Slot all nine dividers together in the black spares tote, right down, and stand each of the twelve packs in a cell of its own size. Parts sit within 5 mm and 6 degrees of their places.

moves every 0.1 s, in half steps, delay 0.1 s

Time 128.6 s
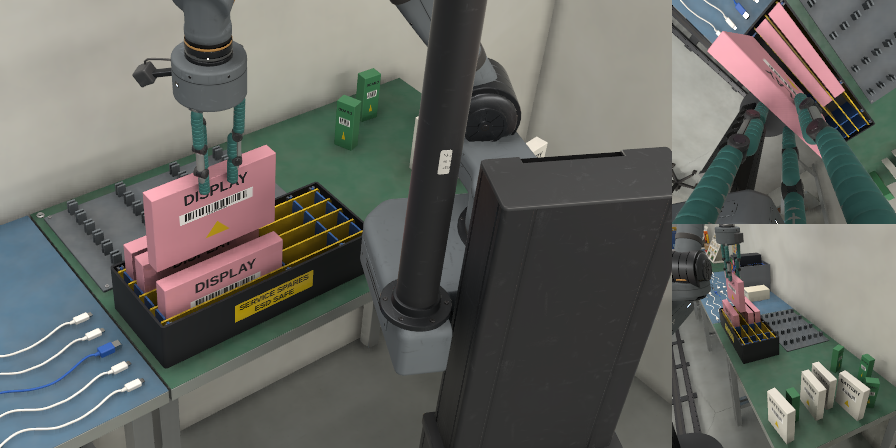C540 R470731547501600500440501580038e525638551

hold
hold
R500504500
R500512502
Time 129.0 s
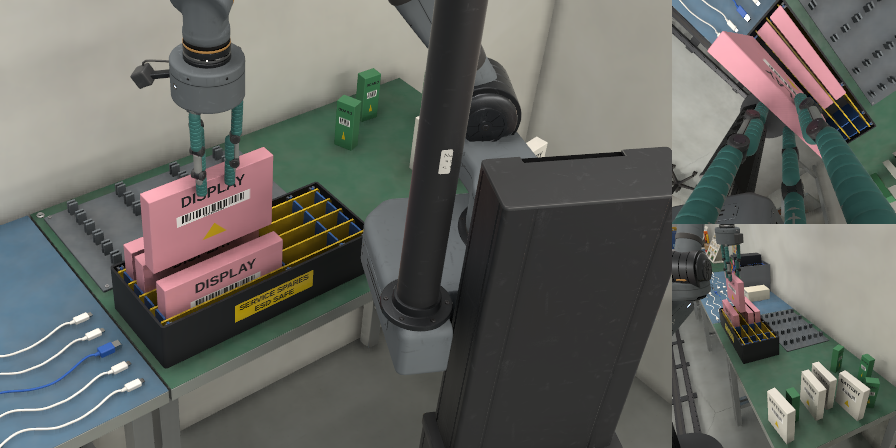C540 R470731547501600500440501580038e525638551

R500530502
R502546500500502500500
R502554498
R500550500
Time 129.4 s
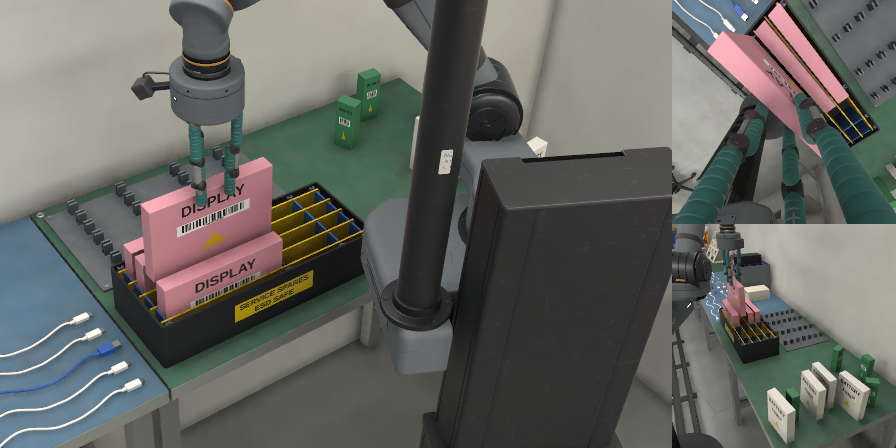C540 R470739547501600500441501581038e522641551

R500540500
R500532500
R500536500
R502548500
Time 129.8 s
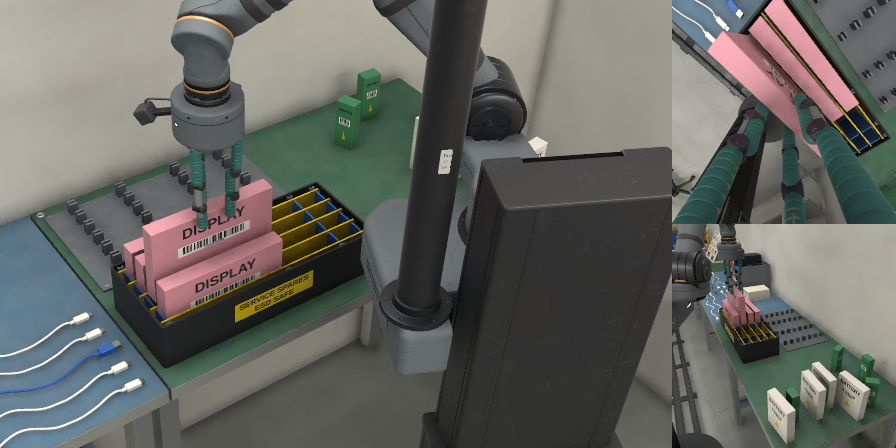C540 R470748547501600500441501581038e519644551

R502556500
R500558500
R500546500
R500530500
